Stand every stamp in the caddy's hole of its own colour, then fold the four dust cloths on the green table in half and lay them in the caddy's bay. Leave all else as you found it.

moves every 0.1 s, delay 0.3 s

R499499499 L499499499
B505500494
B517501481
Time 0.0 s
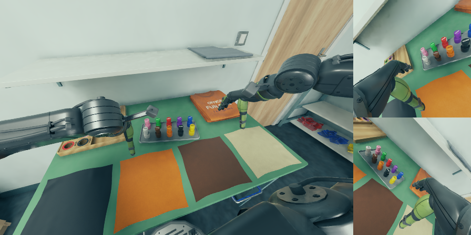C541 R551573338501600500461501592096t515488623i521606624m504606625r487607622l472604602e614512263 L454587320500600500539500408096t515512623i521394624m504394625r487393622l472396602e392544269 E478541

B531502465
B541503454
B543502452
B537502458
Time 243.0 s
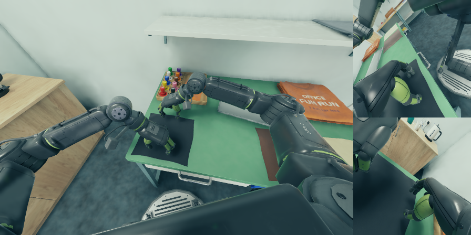C550 R490613347500600500402500519046t515517624i524578625m506579625r490540566l479539559e584571316 L480613302500600499402500519057t515491624i524420626m506420625r490460566l479461560e392578277 E488550

R501506500 L499507499t500499500i500498501m500497501r500500501l500500501
R501506500t500498500 L500506500i500498500
R501505499 L500504500
R501504499 L500504499m500499500
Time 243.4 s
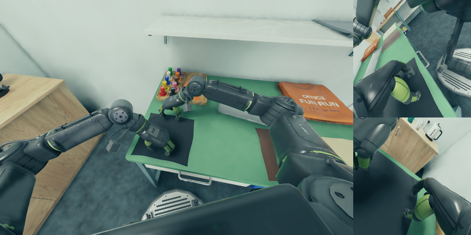C550 R490616347500600500402500519050t515515624i524580625m506580625r490540566l478539560e584573316 L480616303500600500402500520045t516483624i524423626m506423625r490460565l479461559e392579276 E488550

R501504500 L499504499
R500503500500501500500 L499503499
R500502500
L500501499
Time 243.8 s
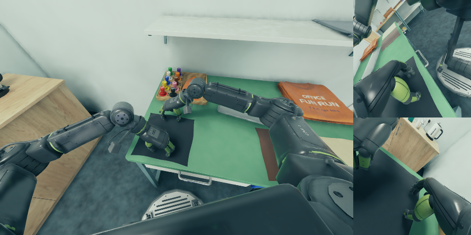C550 R491619347500600500402500519051t515514624i524580625m506580625r490540566l478539560e584574315 L480618303500600500402500520050t515486624i524421625m506420626r490460566l478461560e392580275 E488550

hold
hold
hold
R500500499
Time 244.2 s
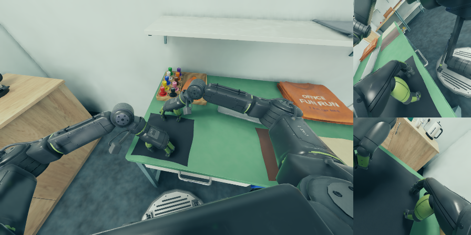C550 R491620348500600500402500520051t515514624i524580625m506580625r490540566l478539560e584574315 L480619303500600500402500519051t515486624i524421625m506420626r490460566l478461560e392581275 E488550

R500502499 L500501500
R500503499 L500502500
R500503499 L500503499
R500503499 L500503499
R500503499 L500503499
R500504499 L500503499
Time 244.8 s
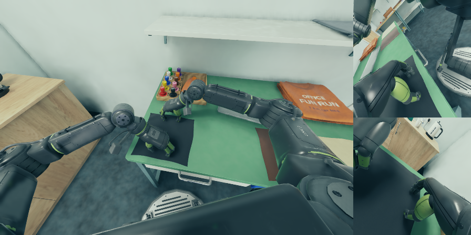C550 R491621348500600500402500520051t515514624i524580625m506580625r490540566l478539560e584575315 L480620303500600500402500520051t515486624i524421625m506420626r490460566l478461560e392581275 E488550

L500503499500500500500
Li500499500
hold
hold
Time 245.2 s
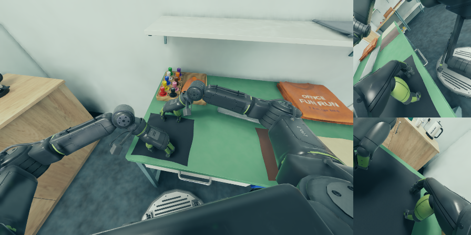C550 R490622348500600500402500520051t515513624i524580625m506580625r490540566l478539560e584575315 L480621303500600500402500520051t515486624i524421625m506421625r490460566l478461560e392582275 E488550

Rt501501501
Rm500500501 Li500498501
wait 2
Rt500505500i500495500m500495500 Lt500495500i500505500m500505500
R501504498500500499500 L499503499500500500500
Ri500495500m500494500 Lt500495500i500506500m500505500
Rt500505500i500495500m500494500 Lt500495500m500505500
Ri500495500 Li500506500m500505500
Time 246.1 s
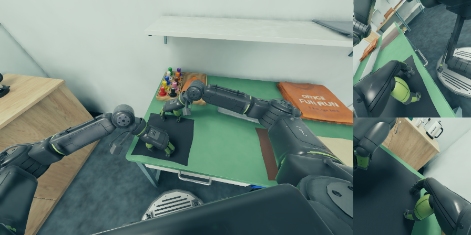C550 R490621348501600500402501520049t515514625i524577625m506578626r490540566l478539560e584575316 L480621303501600500402501520048t515486625i524422626m506423625r490460566l478461560e392582275 E488550

Rt500505500i500495500m500494500 L500503499t500495500i500507500m500505500
Rt500506500i500495500m500494500 Lt500494500i500502500m500505500
Ri500495500m500494500 Lt500494500m500505500
Rt500507499i500495500m500494500 L498503499t500494500m500505500
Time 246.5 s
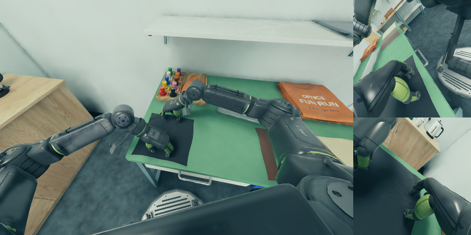C550 R490621348501600500402501520042t515515625i524571625m506573626r490540566l478539560e584575316 L480621303501600500402501519042t515484625i524424626m506429625r490460566l478461560e392582275 E488550

Rt500503499i500495500m500494500 Lt500493499m500505500
Ri500494500m500494500 Lt500493499m500505500
Ri500494500m500494500 Lt500493499m500505500
Ri500494500m500494500 Lt500495500m500505500
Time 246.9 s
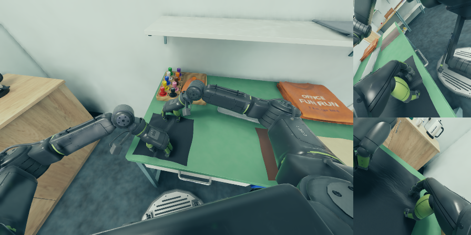C550 R490621348501600500402501520033t515518625i524566626m506567626r490540566l478539560e584575316 L480621303501600500402501519036t515480625i524424626m506436625r490460566l478461560e392582275 E488550

Ri500493499m500494499 Lm500505500
Ri500497499m500493499 Lt500496500m500506500
Rm500494499 Lt500495500m500506500
Rm500495500 Lt500495500m500506500
